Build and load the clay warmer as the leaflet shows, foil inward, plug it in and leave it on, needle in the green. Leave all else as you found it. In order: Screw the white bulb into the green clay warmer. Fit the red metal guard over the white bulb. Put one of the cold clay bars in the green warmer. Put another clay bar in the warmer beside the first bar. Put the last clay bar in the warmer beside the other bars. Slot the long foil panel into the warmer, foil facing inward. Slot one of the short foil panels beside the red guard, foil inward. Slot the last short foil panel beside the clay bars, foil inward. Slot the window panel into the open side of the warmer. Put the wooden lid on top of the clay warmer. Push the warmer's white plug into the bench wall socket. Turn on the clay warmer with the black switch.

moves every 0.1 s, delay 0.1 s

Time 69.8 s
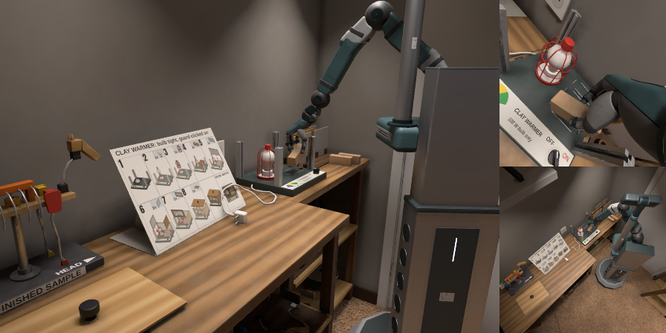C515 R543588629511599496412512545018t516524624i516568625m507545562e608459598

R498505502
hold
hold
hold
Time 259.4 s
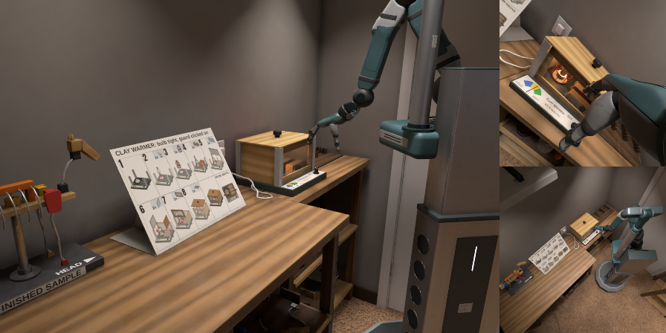C515 R569574605490599506416488552096t515487623i521606624m504606626e625443575

hold
hold
hold
hold
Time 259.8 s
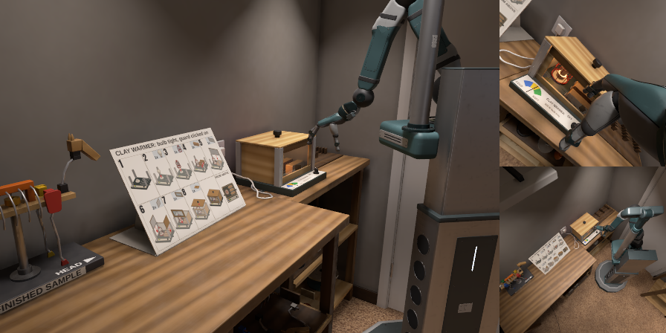C515 R569574605490599506416488552096t515487623i521606624m504606626e625443575

hold
hold
hold
hold
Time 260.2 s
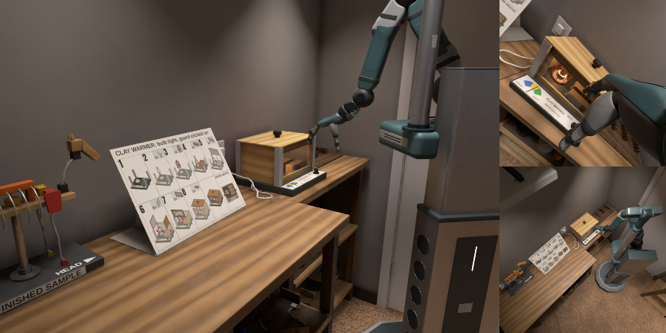C515 R569574605490599506416488552096t515487623i521606624m504606626e625443575

hold
hold
hold
hold
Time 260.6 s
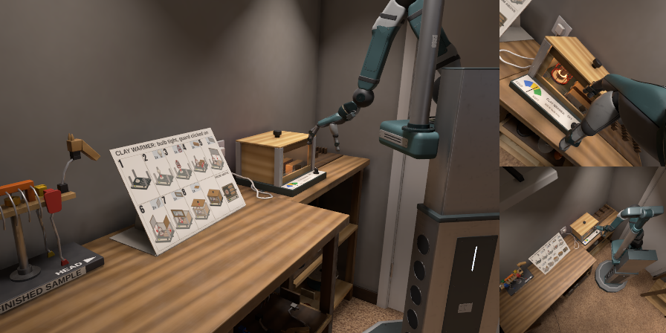C515 R569574605490599506416488552096t515487623i521606624m504606626e625443575

hold
hold
hold
hold
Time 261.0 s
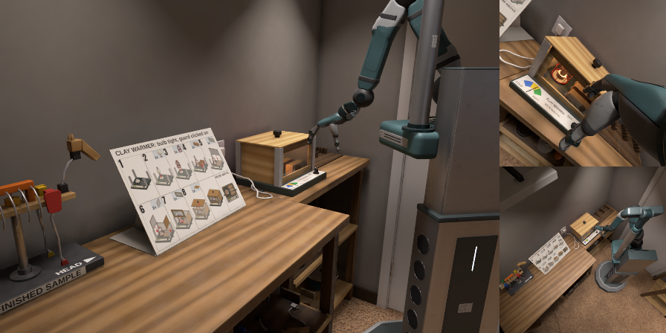C515 R569574605490599506416488552096t515487623i521606624m504606626e625443575

hold
hold
hold
hold
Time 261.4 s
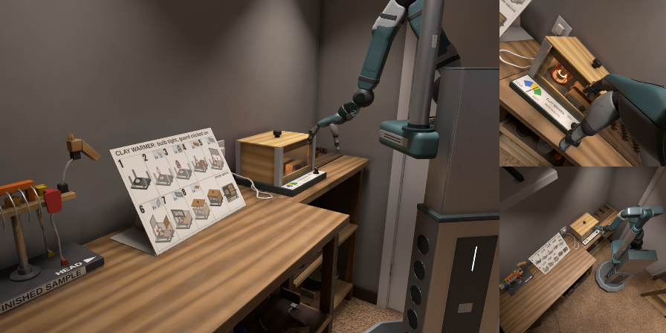C515 R569574605490599506416488552096t515487623i521606624m504606626e625443575

hold
hold
hold
hold
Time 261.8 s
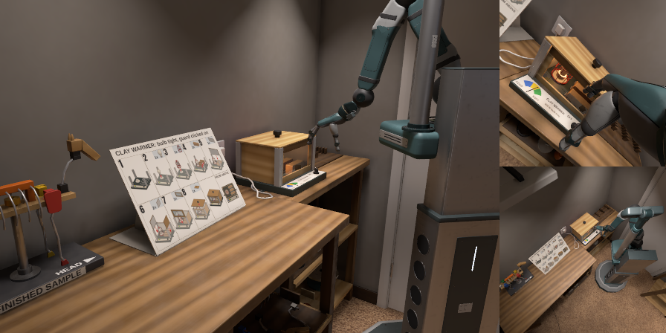C515 R569574605490599506416488552096t515487623i521606624m504606626e625443575

hold
hold
hold
hold
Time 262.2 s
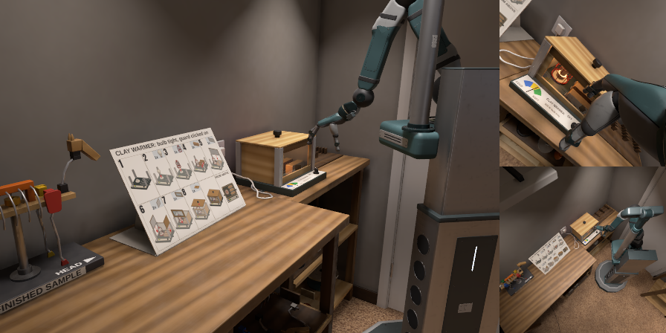C515 R569574605490599506416488552096t515487623i521606624m504606626e625443575

hold
hold
hold
hold
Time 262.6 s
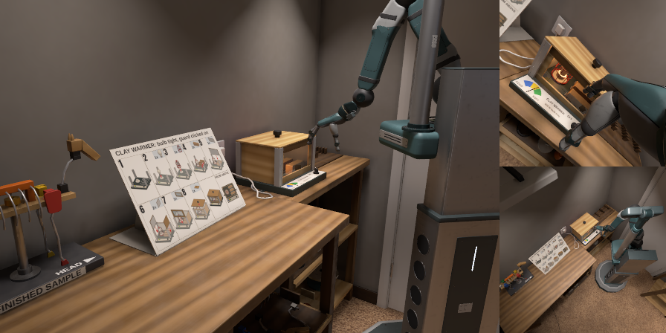C515 R569574605490599506416488552096t515487623i521606624m504606626e625443575

hold
hold
hold
hold
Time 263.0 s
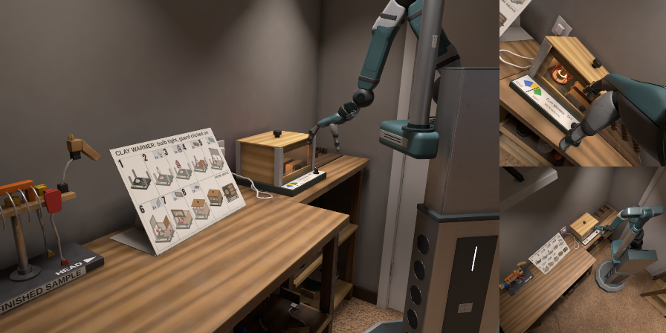C515 R569574605490599506416488552096t515487623i521606624m504606626e625443575

hold
hold
hold
hold
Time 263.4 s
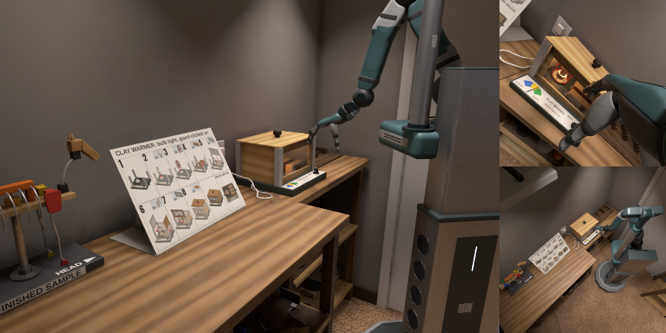C515 R569574605490599506416488552096t515487623i521606624m504606626e625443575

hold
hold
hold
hold
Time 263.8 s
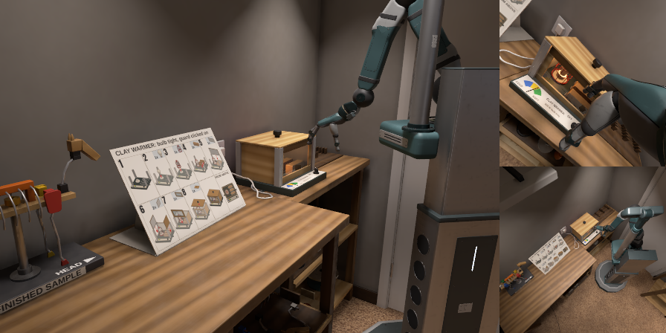C515 R569574605490599506416488552096t515487623i521606624m504606626e625443575

hold
hold
hold
hold
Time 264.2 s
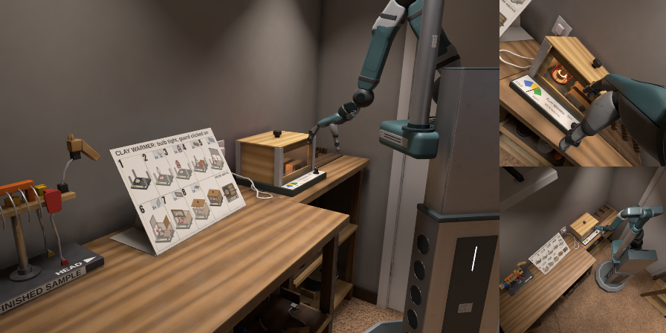C515 R569574605490599506416488552096t515487623i521606624m504606626e625443575

hold
hold
hold
hold
